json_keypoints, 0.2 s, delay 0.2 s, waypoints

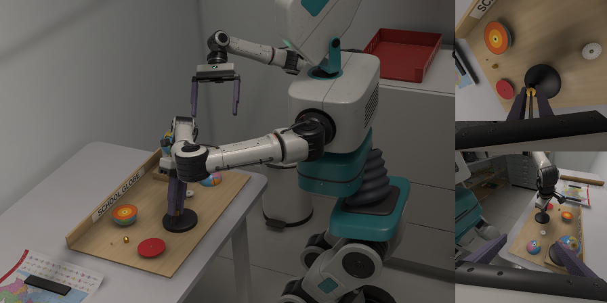R 463 -50 976, -20 73 -65, 98 21 -7, 128. L 457 289 814, 2 40 -92, -30 -87 -39, 23. Base. Camera -430 1705 2018, 38 -77 -52, -92 -39 -8
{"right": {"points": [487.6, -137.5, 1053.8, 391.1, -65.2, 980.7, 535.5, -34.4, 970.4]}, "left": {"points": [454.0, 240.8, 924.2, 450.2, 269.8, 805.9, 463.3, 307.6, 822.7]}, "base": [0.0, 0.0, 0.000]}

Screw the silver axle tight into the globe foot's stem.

{"right": {"points": [487.5, -137.7, 1053.2, 391.0, -65.3, 980.2, 535.4, -34.6, 969.9]}, "left": {"points": [454.8, 240.5, 924.5, 447.8, 285.8, 813.1, 467.0, 291.2, 815.9]}}
